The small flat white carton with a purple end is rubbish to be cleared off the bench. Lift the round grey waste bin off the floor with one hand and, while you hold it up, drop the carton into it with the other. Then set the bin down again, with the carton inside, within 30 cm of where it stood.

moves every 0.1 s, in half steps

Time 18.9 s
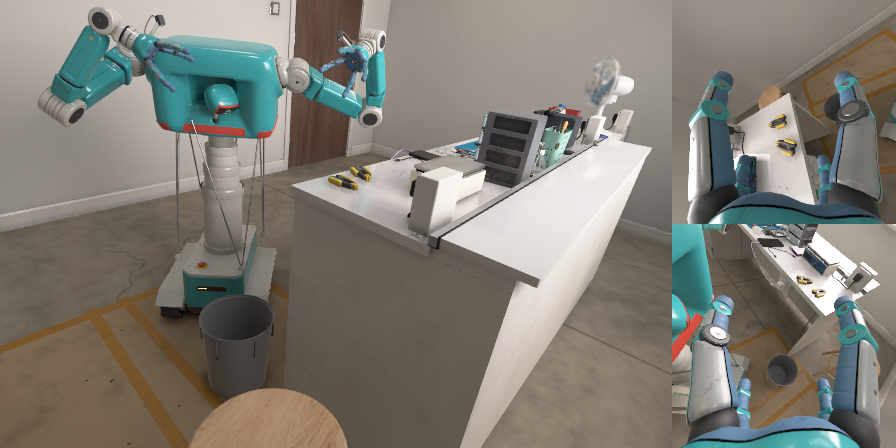C525 R393538561586551503480539410126t500427623i572500623m500572623r428500623e306570561 L509530584456547423412496548126t500573623i573500623m500427623r427500623e541569658

R500502500 L500502500t500499500i498500500m500502500r502500500
Lt500493500i494500501r506500501
Li493500501m500502499r521500505
R500502503 L500502503t500494500i492500501m500503500r521500505
Li492500501m500505500r521500503
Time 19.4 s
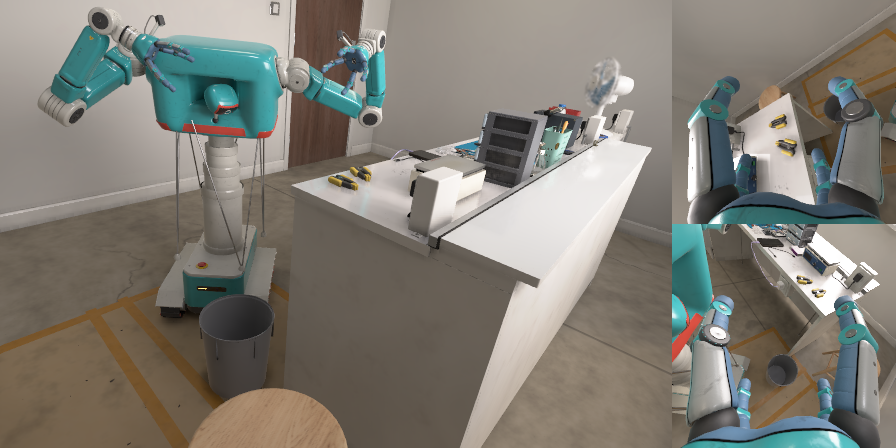C525 R393538561586551503480539410126t500427623i572500623m500572623r428500623e306570561 L509530584456547423412496548122t500566623i565500624m500431623r443500627e541569658

Li492500500m500505500r521500501
Li493500500r521500499
Li493500500r521500498
Li493500499r520500496
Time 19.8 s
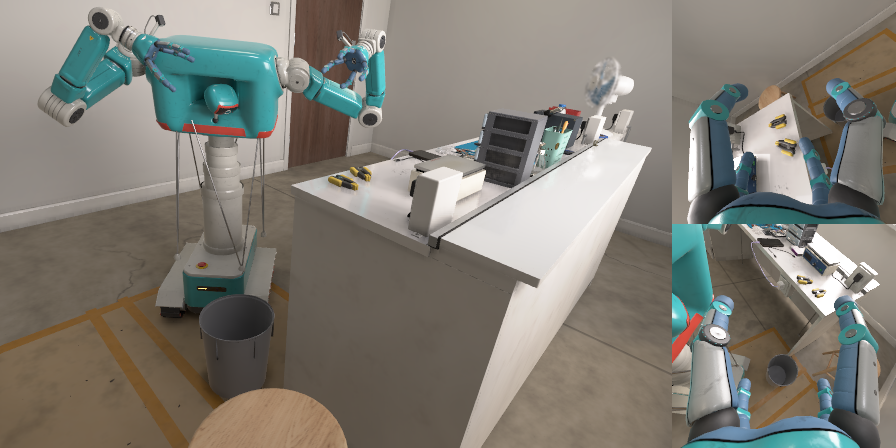C525 R393538561586551503480539410126t500427623i572500623m500572623r428500623e306570561 L509530584456547423412496548115t500564623i556500624m500436623r467500627e541569658

Li494500499r520500494
Li496500499r519500493
Lr518500491
Lr517500490
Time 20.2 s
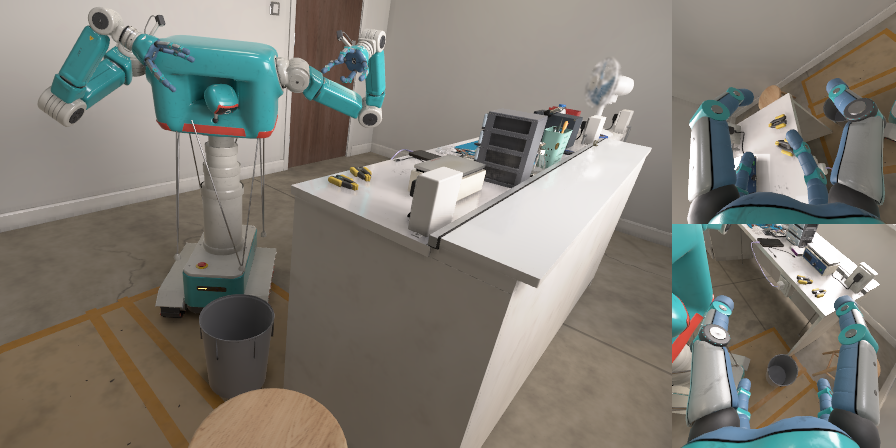C525 R393538561586551503480539410126t500427623i572500623m500572623r428500623e306570561 L509530584456547423412496548115t500564623i550500623m500436623r490500620e541569658

Lr516500489
Lr515500488
Lr514500487
Lr513500486
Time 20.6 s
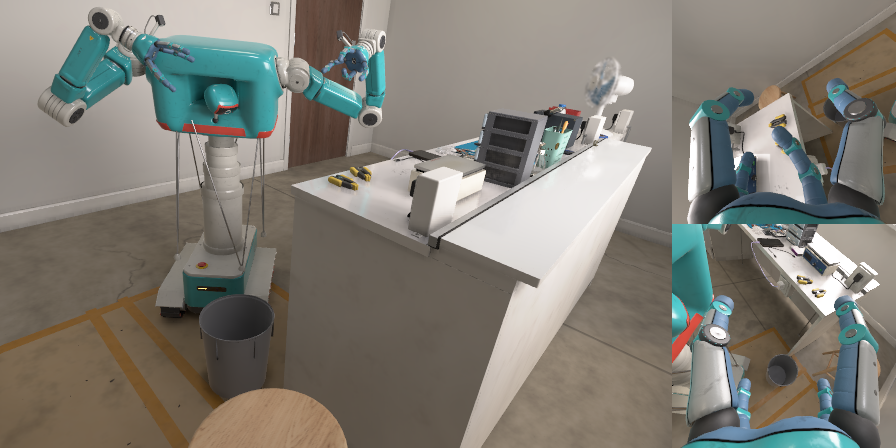C525 R393538561586551503480539410126t500427623i572500623m500572623r428500623e306570561 L509530584456547423412496548115t500565623i550500623m500436623r509500606e541569658

Lr509500487
Lr506500489
Lr503500492
Lr501500493
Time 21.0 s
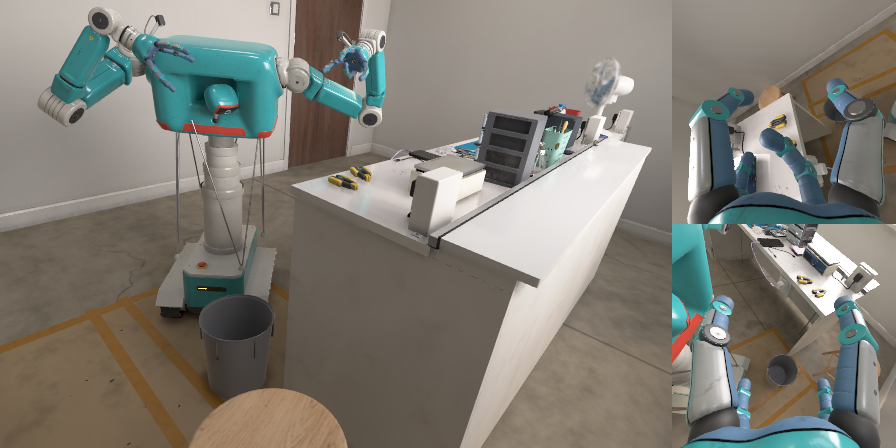C525 R393538561586551503480539410126t500427623i572500623m500572623r428500623e306570561 L509530584456547423412496548115t500565623i550500623m500436623r518500592e541569658

L504506502500498500500r500500493
L520516504501492499500r500500494
L541528506503484494500r499500494
L565540505504474493500r499500494
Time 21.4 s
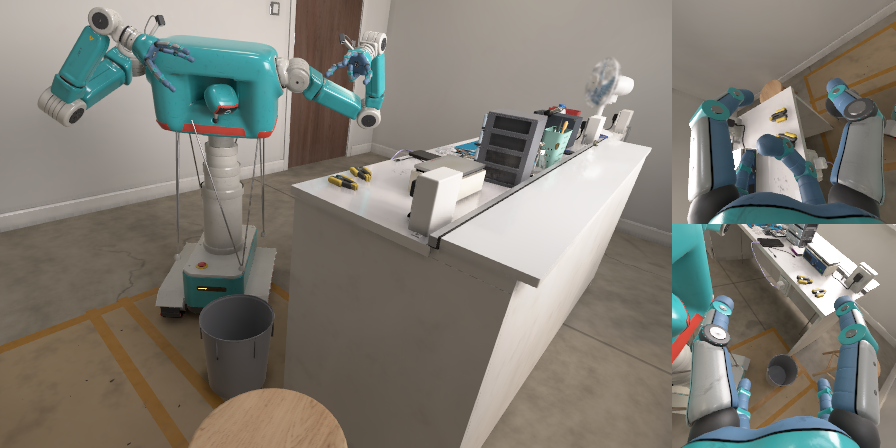C525 R393538561586551503480539410126t500427623i572500623m500572623r428500623e306570561 L514533584462549421409497542115t500565623i550500623m500436623r518500584e540571660

L582552503507466493500r499500495
L589554502509464492500
L588554500509464492500
L589552499507464493500
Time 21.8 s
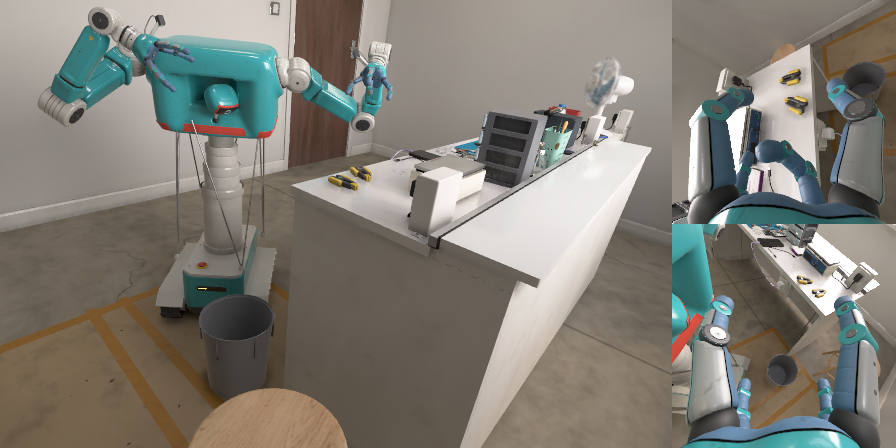C525 R393538561586551503480539410126t500427623i572500623m500572623r428500623e306570561 L533544584486555417402501517115t500564623i550500623m500436623r517500579e535577666

L591550498509464495500
L591546495509464497500
L591544492510462499500
L594542489511462500500
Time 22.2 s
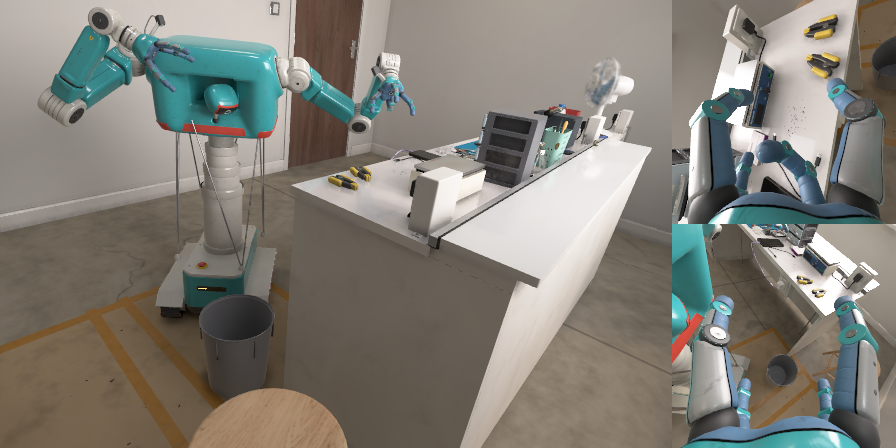C525 R393538561586551503480539410126t500427623i572500623m500572623r428500623e306570561 L552553583506559420400502494115t500564623i550500623m500436623r517500579e533578669

L594536486510464502500
L594534484513466505500
L594532481514466506500
L594526478514466509500
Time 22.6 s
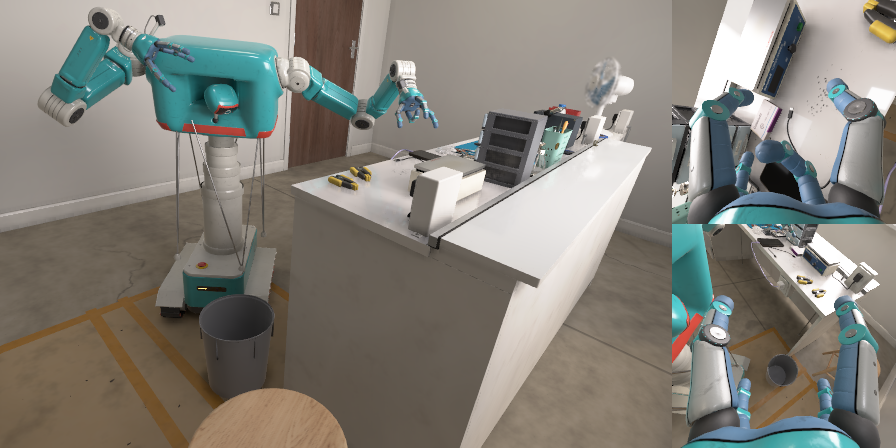C525 R393538561586551503480539410126t500427623i572500623m500572623r428500623e306570561 L576562579527568432407501464115t500564623i550500623m500436623r517500579e537573666

L591522475515468510500
L590518474518470511500
L584514473518472511500
L566508477514476509500e525450444
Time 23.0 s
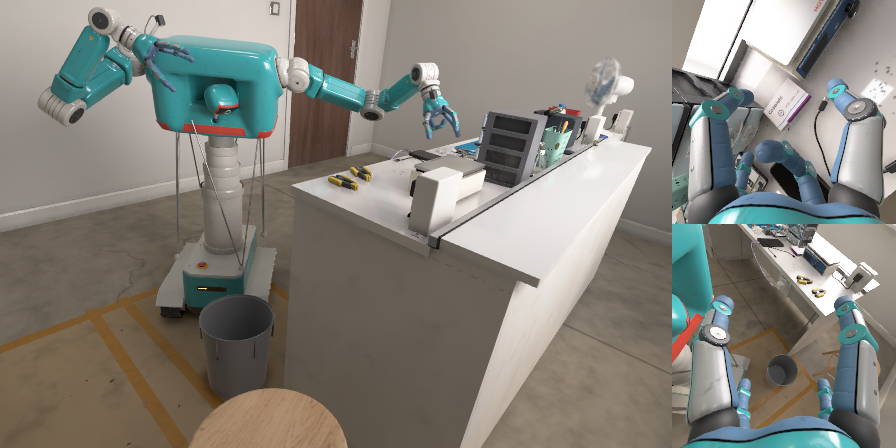C525 R393538561586551503480539410126t500427623i572500623m500572623r428500623e306570561 L596567574534579449417499444115t500564623i550500623m500436623r517500579e545561655

L547504483511484506500e514464457
L523502492506492503500
hold
hold
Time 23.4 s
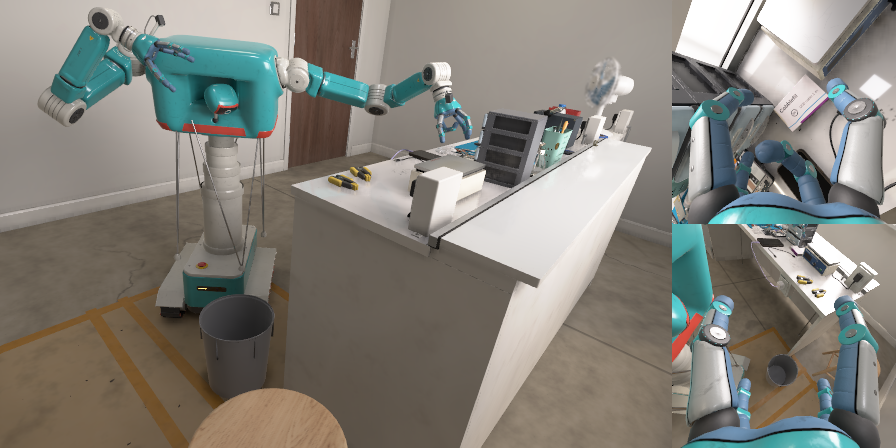C525 R393538561586551503480539410126t500427623i572500623m500572623r428500623e306570561 L602567571535582456422500438115t500564623i550500623m500436623r517500579e547556649

hold
L500522497t500504500
L499544493500502500500
L499568487
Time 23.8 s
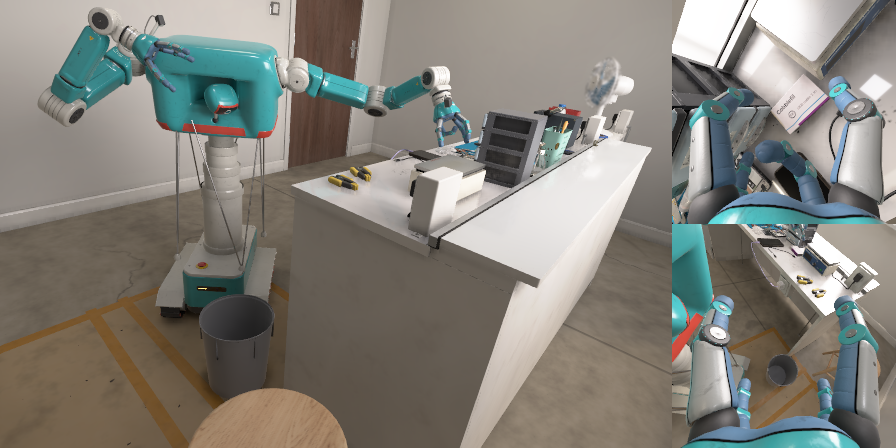C525 R393538561586551503480539410126t500427623i572500623m500572623r428500623e306570561 L602572571535582455422500438119t500568623i550500623m500436623r517500579e546558649

L499582484499502499500
L502580485e489540497
L505566487500502500500e490532493
L505550490e495520491
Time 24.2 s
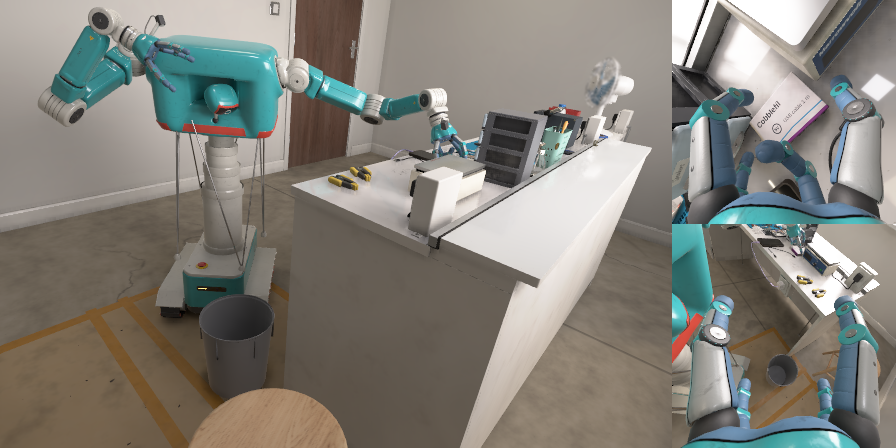C525 R393538561586551503480539410126t500427623i572500623m500572623r428500623e306570561 L603588567535582455421500439119t500569623i550500623m500436623r517500579e544565648

L503536494e495516494
L501518499
hold
hold
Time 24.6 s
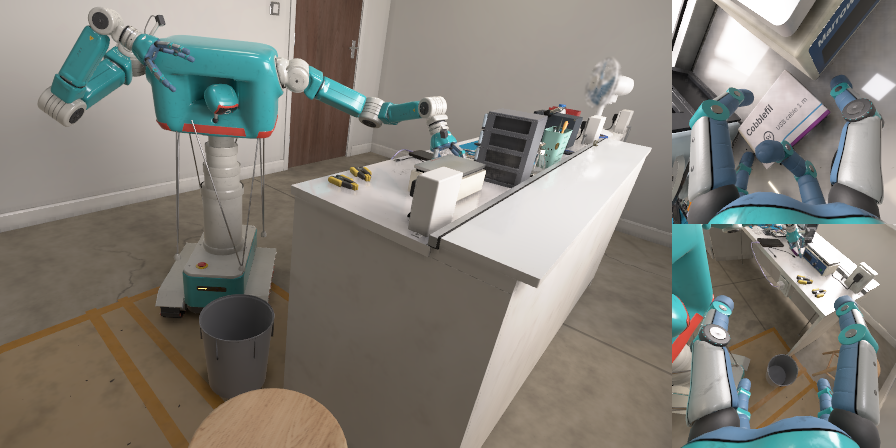C525 R393538561586551503480539410126t500427623i572500623m500572623r428500623e306570561 L603592566535582455421500439119t500569623i550500623m500436623r517500579e544568647

hold
Lt500489502m500509502
Lt500487503
Lt500488502m500509502
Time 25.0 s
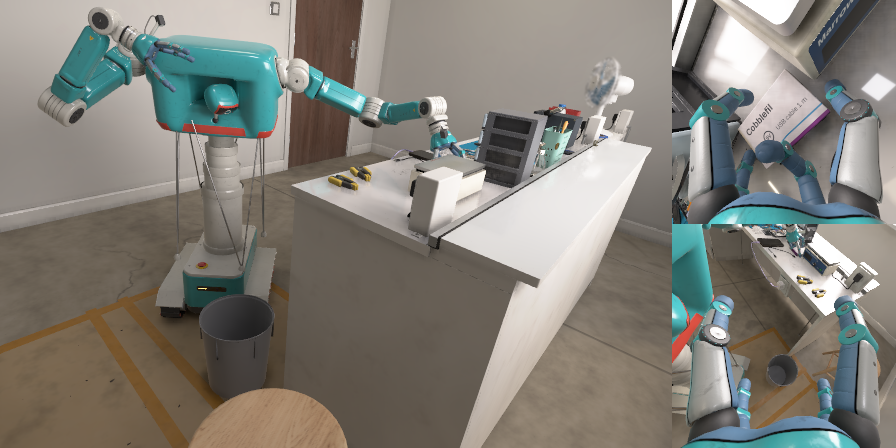C525 R393538561586551503480539410126t500427623i572500623m500572623r428500623e306570561 L603592566535582455421500439105t500560625i550500623m500441624r517500579e544568647

L500502500t500491501m500509501
Lt500493500m500508501
Lt500494500m500508501
Lt500494499m500509501
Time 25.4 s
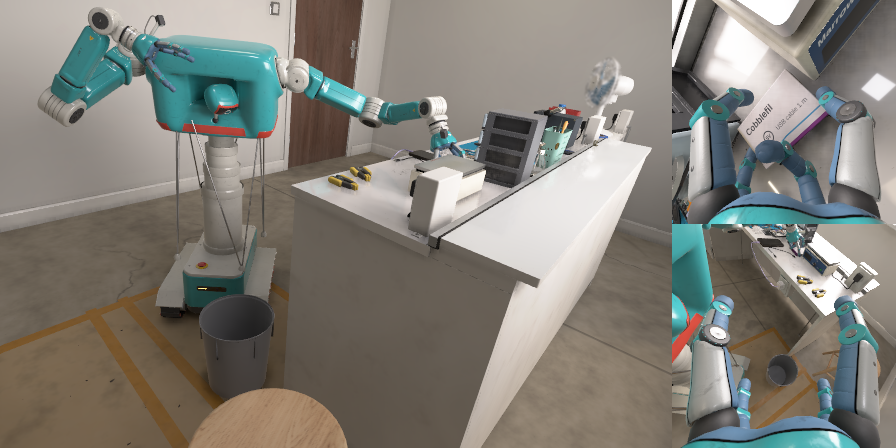C525 R393538561586551503480539410126t500427623i572500623m500572623r428500623e306570561 L603592566535582455421500439093t500553626i550500623m500446625r517500579e544568647

Lt500493499
Lt500492499
Lt500489499
Lt500486499m500509500
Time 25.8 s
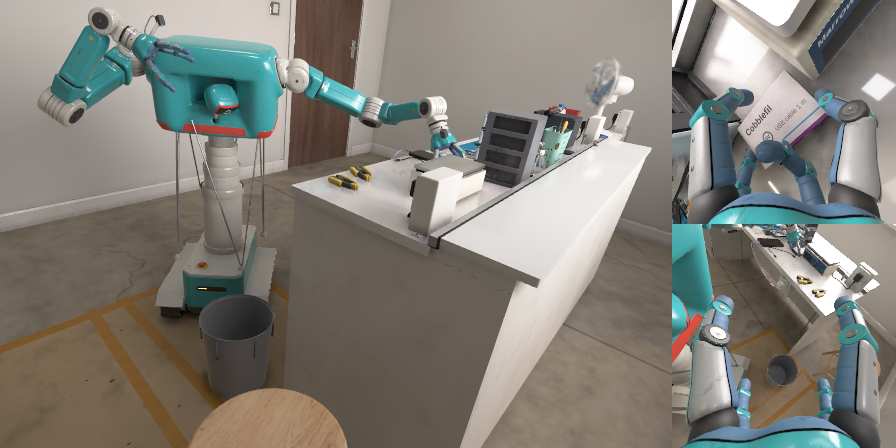C525 R393538561586551503480539410126t500427623i572500623m500572623r428500623e306570561 L603592566535582455421500439092t500550625i550500623m500445625r517500579e544567647

Lt500484499
hold
Rt500502500i498500500m500498500r502500500 L500500503
R501510499501502501500t500511500i489500500m500489500r511500500 L496482504500504503500
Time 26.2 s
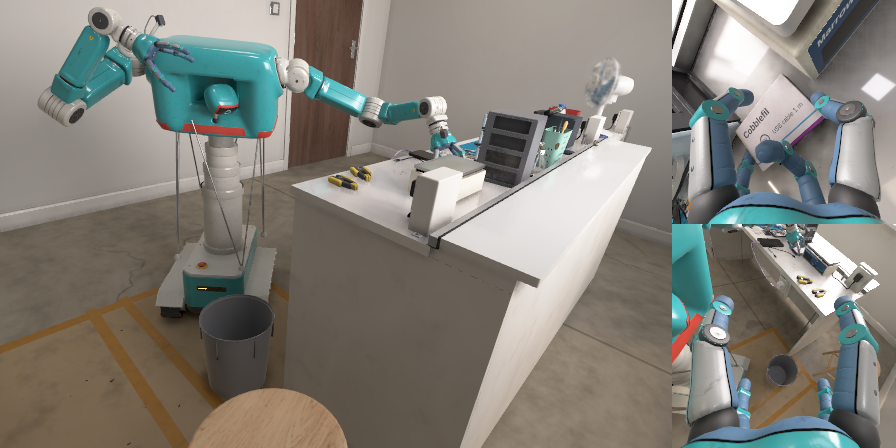C525 R393538561586551503480539410126t500428623i572500623m500572623r428500623e306570561 L603592566535582455421500439091t500545625i550500623m500441624r517500579e544567648

R504522496503504506500t500512500i488500500m500488500r512500500 L487460504503510509500
R507536490505508509500t500510499i490500499m500490499r510500499 L469438502505516514500
R510550485507510510500t500507499i490500499m500490499r510500499 L449424495506522521500
R510556485507508510500t500506500i489500500m500489500r511500500 L431426488506526524500
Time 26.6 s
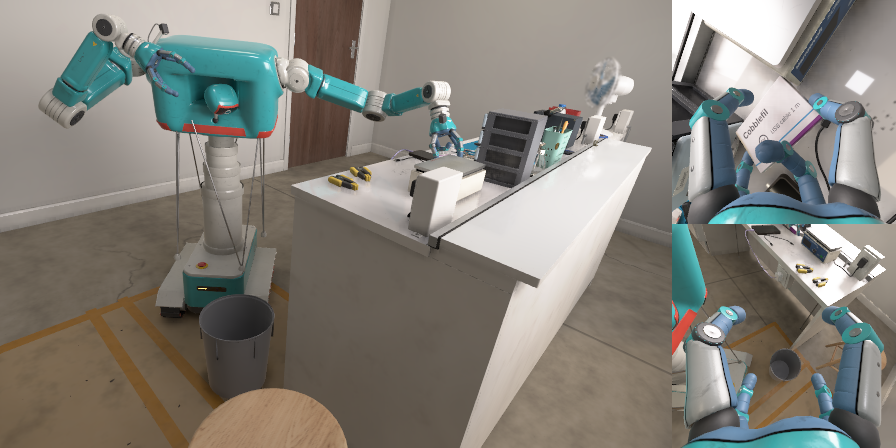C525 R395545559583556501473541413102t500442623i558500623m500558623r442500623e306573562 L596580567521587455415494448092t500542624i550500623m500437623r517500579e546560646

R512558486505508509500t500505500i488500500m500488500r512500500 L416434474505528523500t500499498
R512558483505508509500t500506500i488500500m500488500r512500500 L405446463502528523500t500503498e507478466
R511558482505508509500t500507500i495500500m500495500r505500500 L404460458502526523500t500505499m500512503
R513556485505508509500t500508500i495500500m500495500r505500500 L405472463503522521500t500502500
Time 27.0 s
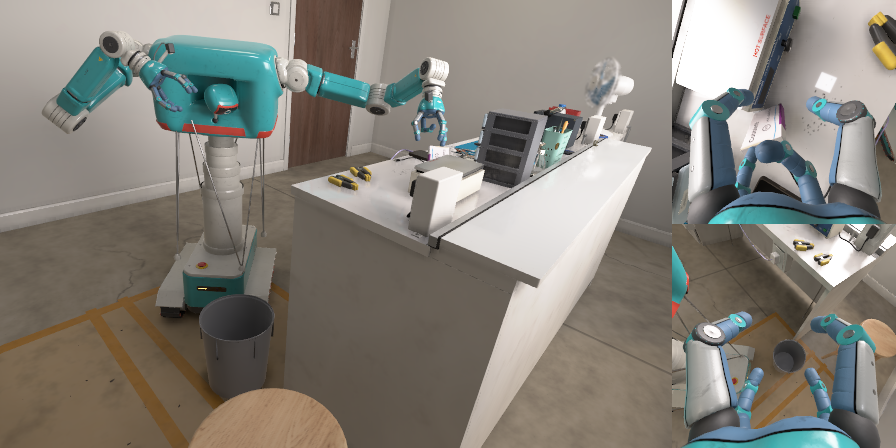C525 R397556555579561499467542416084t500448623i546500623m500546623r454500623e305577565 L579568561501589455409482463081t500540623i550500623m500446625r517500579e548554641

R512556486505508509500t500508500i496500500m500496500r504500500 L404476464502520520500m500497500
R510556485504508507500t500499500 L404478461499520517500
R512556486504508507500t500511499i478500496m500478496r522500496 L402484460499518514500
R510558488504508507500t500502500i498500500m500498500r502500500 L402490460500516511500e497504465
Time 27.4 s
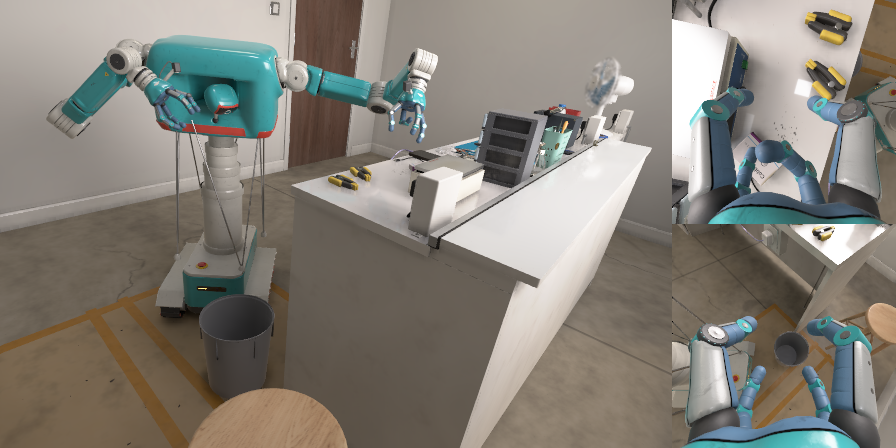C525 R400570552575566496458543420069t500455623i538500623m500538623r462500623e306582567 L555563552481589459407470478083t500541623i550500623m500445625r517500579e548552634

R509556486504506507500t500503500i504500500m500504500r496500500 L404494458500514511500
R510556485505506506500 L401498458497514511500
R512558486503508506500 L401502458497514508500
R510558488503508506500 L404506458496512507500
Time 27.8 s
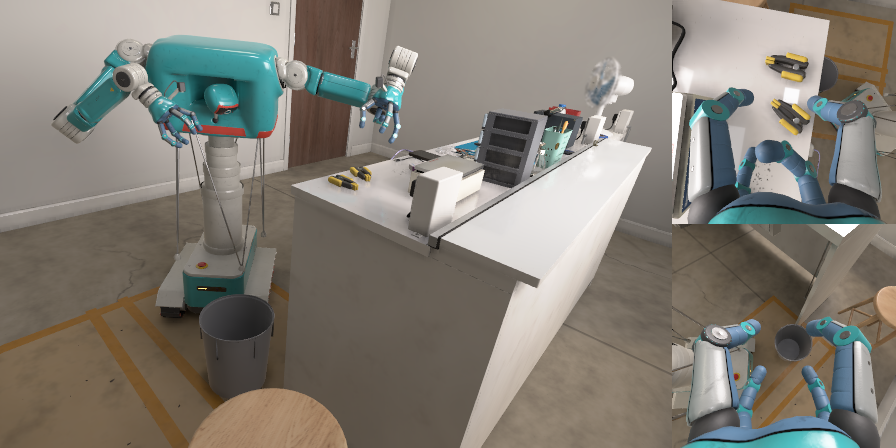C525 R402583548571570495452544424068t500458623i540500623m500540623r460500623e307586570 L533562542470587461408463488083t500541623i550500623m500445625r517500579e547553626

R510556488503508506500 L404508458496512507500
R509558486503508506500 L402512460496512504500e486518450
R509558486504506504500 L403516457494510503500e482520446
R510556488504506504500 L403518457494508503500e479522445
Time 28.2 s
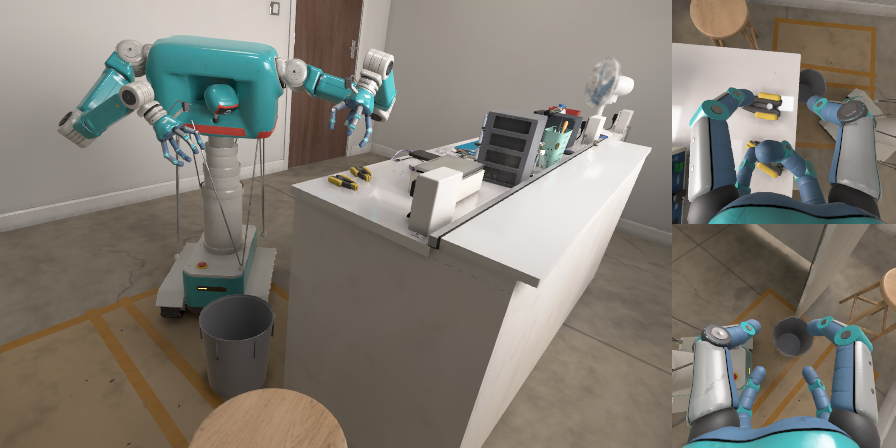C525 R404595545568573493446544428069t500458623i541500623m500541623r459500623e309590573 L511564533464585461408460497083t500541623i550500623m500445625r517500579e544556615

R510556488503508506500 L405522460494508500500e474522440
R509558486503508506500 L405526460494508497500
R510558488501506504500 L405528460494508497500
R510556488501506504500 L405532460492508497500
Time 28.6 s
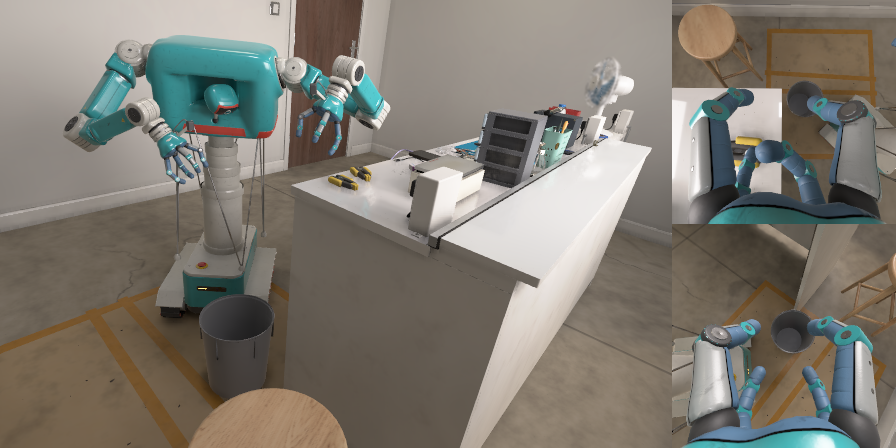C525 R406608542565576491441543432069t500458623i541500623m500541623r459500623e311594576 L490569524463584460408461504083t500541623i550500623m500445625r517500579e538560602

R509558489501508504500 L407536461492508494500
R509558486503508503500 L407538461493506493500
R508558488503508503500 L408542463493506493500
R510556488501508504500 L411546463492506491500e442530447
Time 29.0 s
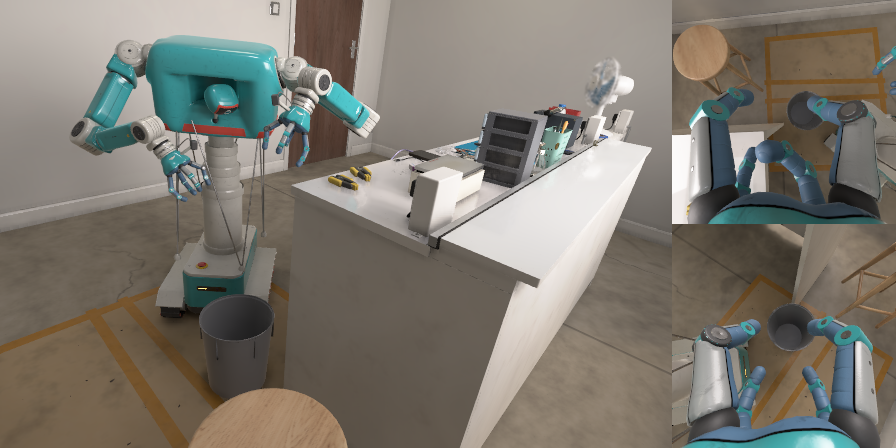C525 R408620539562577489436543436069t500458623i541500623m500541623r459500623e314598579 L469578515465583457406467511083t500541623i550500623m500445625r517500579e528565589

R510556488501506504500 L412550464492504488500
R508558488503506503500 L412552464492504488500
R509558489503508503500 L414554466492504488500
R510556488501508504500 L416560469492504488500
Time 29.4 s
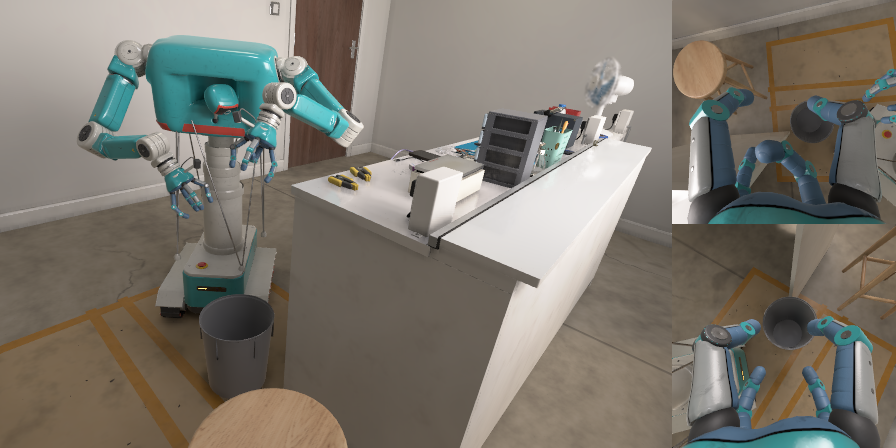C525 R410633536559579487431542440069t500458623i541500623m500541623r459500623e318600581 L450589506471584454404476516083t500541623i550500623m500445625r517500579e514571578

R510556488501506504500 L419564469492504486500
R509558486503506503500 L420566470494504484500
R509558486503508503500 L422568472494504484500
R510556488501508504500 L426574473491504484500e421522480
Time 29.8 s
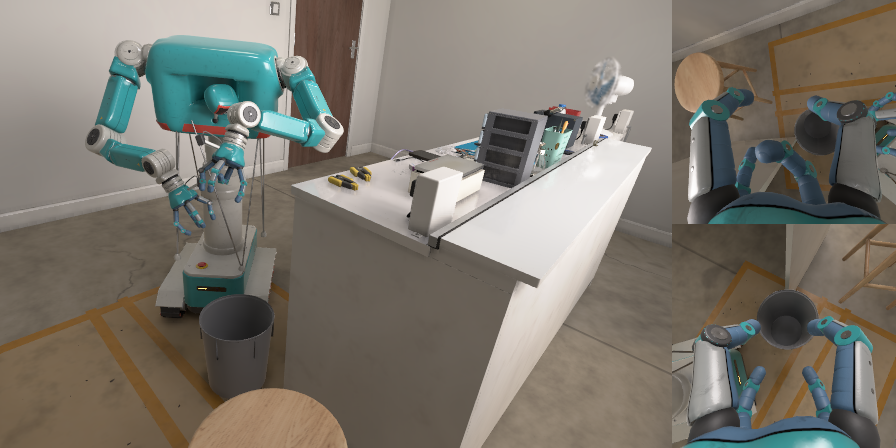C525 R412644533557581486428541444069t500458623i541500623m500541623r459500623e324602582 L434601500478584451403486520083t500541623i550500623m500445625r517500579e498574571

R509556489500506503500 L430576475491504484500e421522486
R507548490501504501500 L443564482495504486500e432516489
R504536493501504501500 L458548487496502490500
R504518496 L478528494497500494500
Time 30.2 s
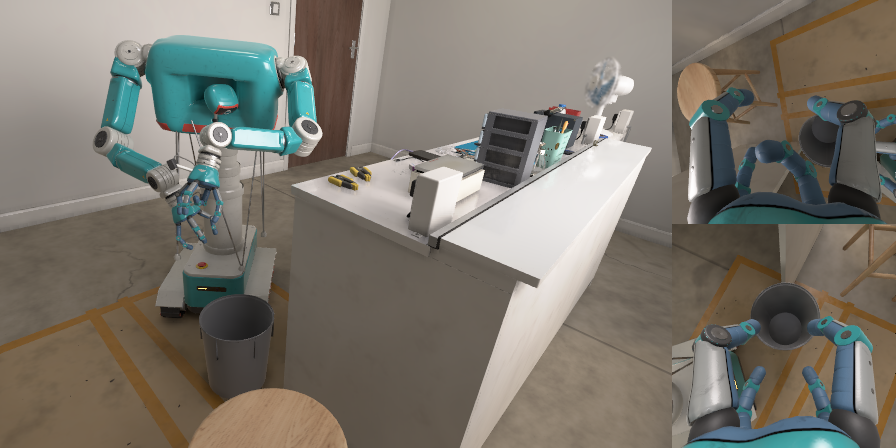C525 R414656530555582485425540448069t500458623i541500623m500541623r459500623e329603583 L419617494486584447403499523083t500541623i550500623m500445625r517500579e483578568

hold
hold
L501502501
Lt500508501m500493499
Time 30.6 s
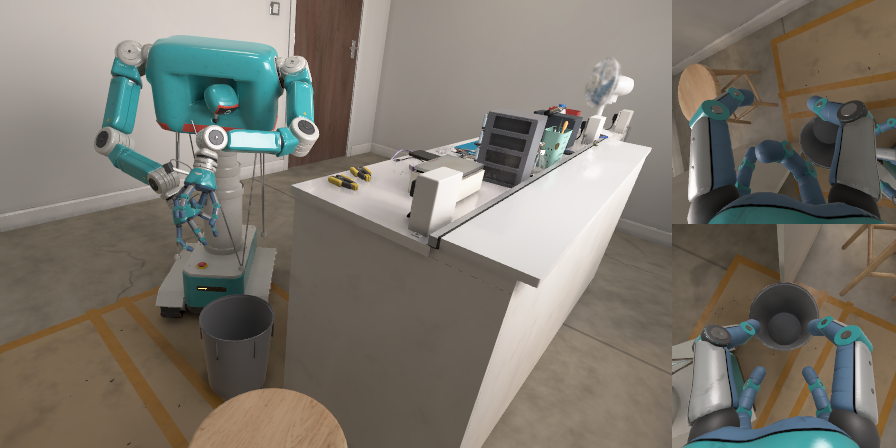C525 R414656530554582484424540448069t500458623i541500623m500541623r459500623e329603583 L418618494487584447403500523083t500541623i550500623m500445625r517500579e482578568

Lt500511500m500491499
Lt500511500m500492498
Lt500508500
Lt500506500
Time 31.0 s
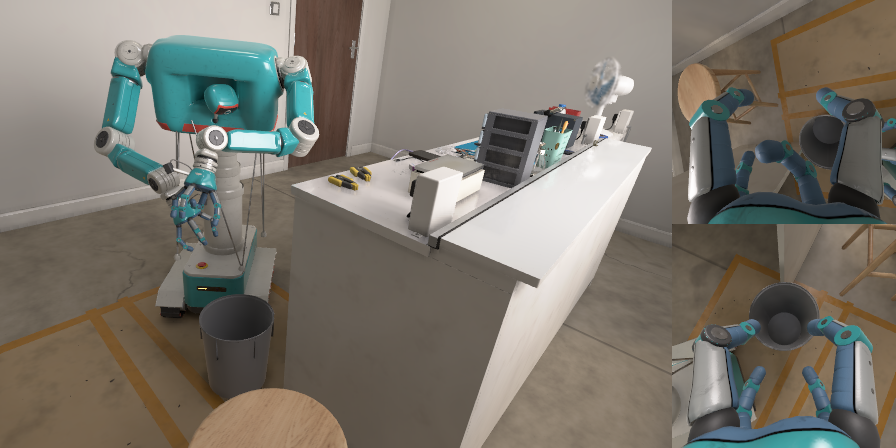C525 R414656530554582484424540448069t500458623i541500623m500541623r459500623e329603583 L418618494487584447403500523104t500554623i550500623m500436623r517500579e482578568

Lt500505500
Lt500505500
Lt500504500
Lt500504500
Lt500504500
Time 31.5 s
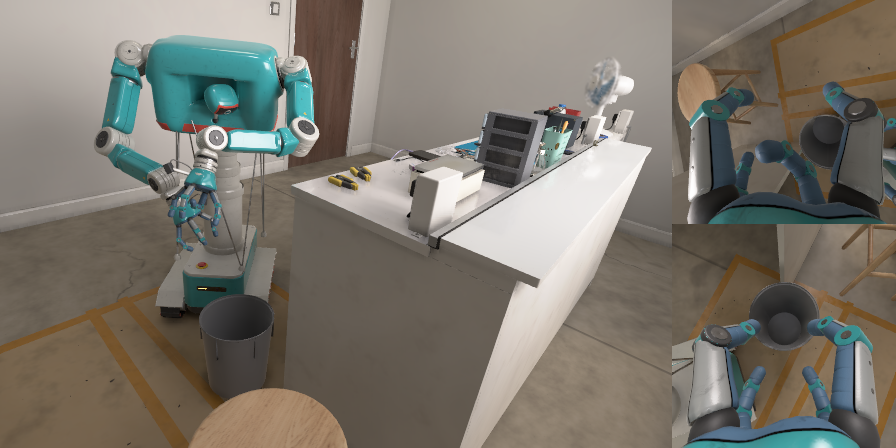C525 R414656530554582484424540448069t500458623i541500623m500541623r459500623e329603583 L418618494487584447403500523112t500561623i550500623m500436623r517500579e482578568

Lt500504500
Lt500504500
Lt500504500
L501498501t500503500
L510486505499498501500
L524470511499496501500t500501500
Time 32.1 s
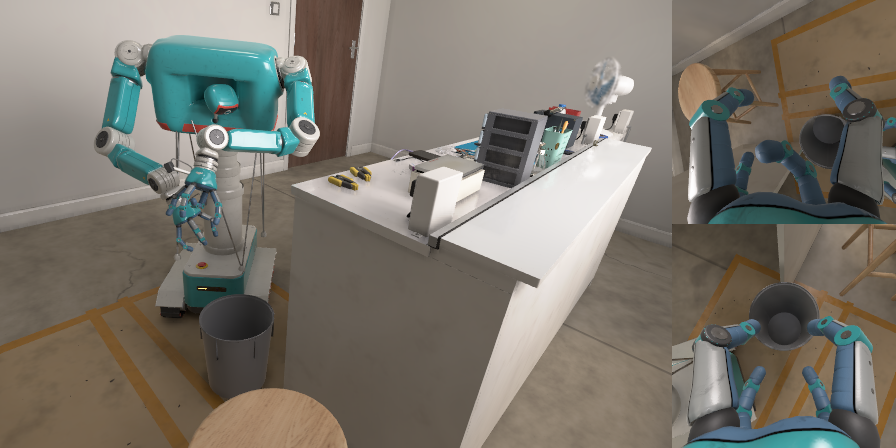C525 R414656530554582485424540448069t500458623i541500623m500541623r459500623e329603583 L419617494487583446402499522119t500568623i550500623m500436623r517500579e483578568

L542450519499494501500
L556432522500492503500
L564426525500490503500
L568428527498488504500
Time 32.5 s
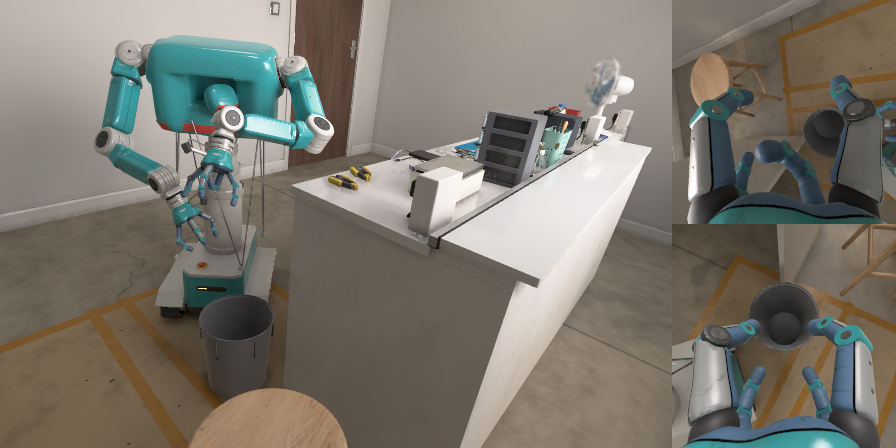C525 R414656530554582485424540448069t500458623i541500623m500541623r459500623e329603583 L431603499489583445401498516119t500568623i550500623m500436623r517500579e494574569

L571432529498488504500
L572432531500488503500e556480519
L572434531500490503500e554480520
L574436530501490504500
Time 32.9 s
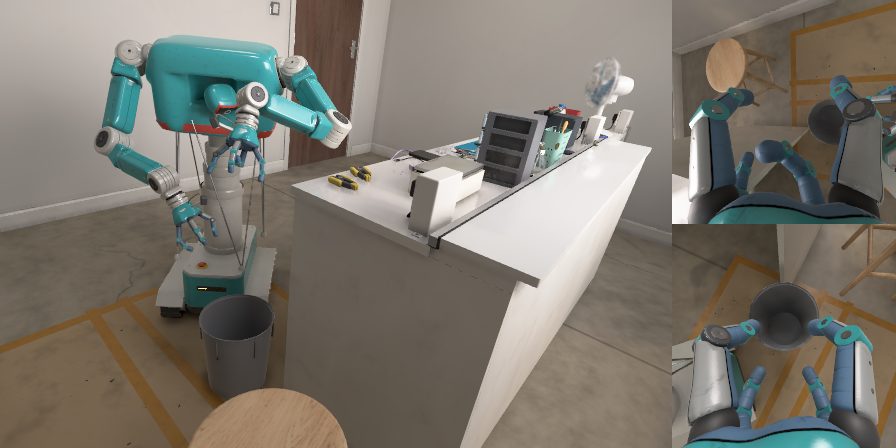C525 R414656530554582484424540448069t500458623i541500623m500541623r459500623e329603583 L445590504491582444400495509119t500568623i550500623m500436623r517500579e508570574

L578442531501488504500
L578442534500488503500
L579444535500488503500
L581448534500488503500
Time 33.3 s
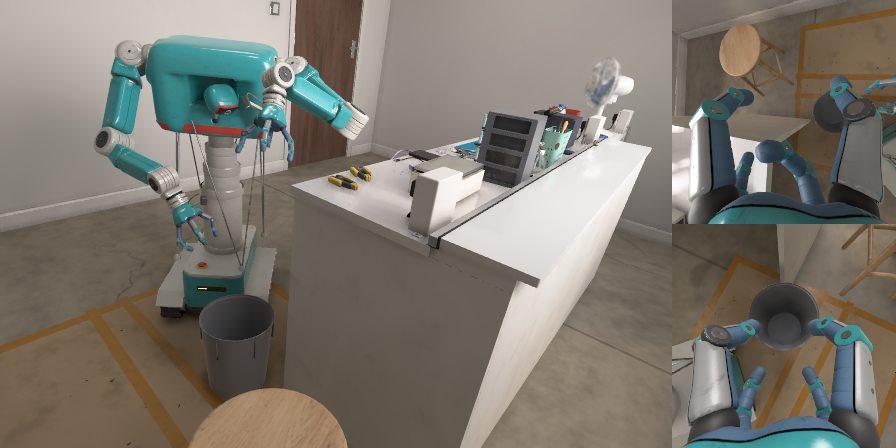C525 R414656530554582485424540448069t500458623i541500623m500541623r459500623e329603583 L464575512494582443400492499119t500568623i550500623m500436623r517500579e521564580

L584454534501488501500e549476541
L586456537501488501500e548478546
L588458539501486501500
L588462539500486500500
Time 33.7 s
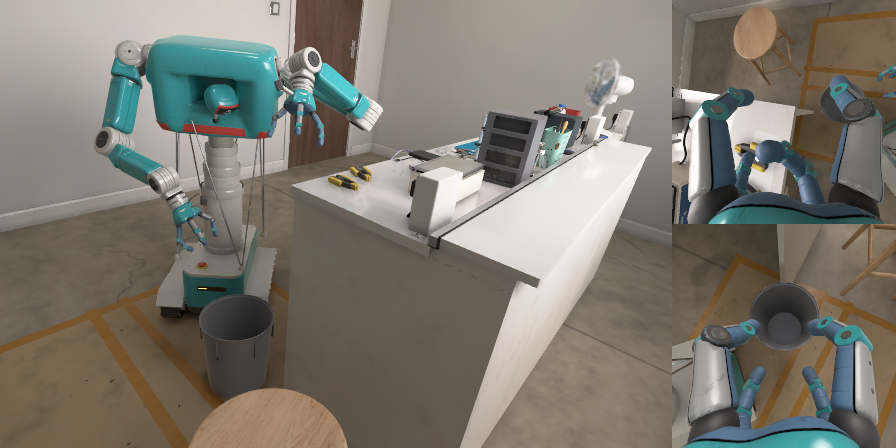C525 R414656530554583485424540448069t500458623i541500623m500541623r459500623e329603583 L484565520498582443401491489119t500568623i550500623m500436623r517500579e532558591

L588466539500488500500
L589470540501488501500
L590474542501486501500e536478568
L593478542501486499500e531484569
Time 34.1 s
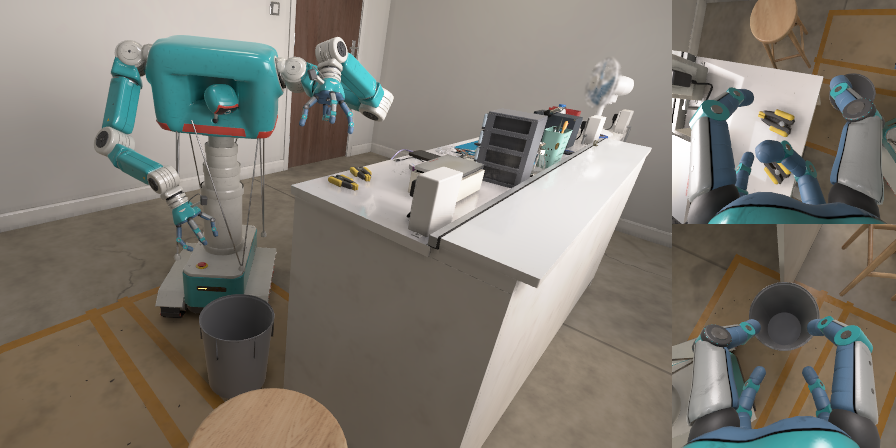C525 R414656530554583484424540448069t500458623i541500623m500541623r459500623e329603583 L501559527502582443402490481119t500568623i550500623m500436623r517500579e542552606

L593482542501486499500e529484572
L592486543501488499500e522490567
L592490543500488497500e516498564
L595496543501486499500e512506560
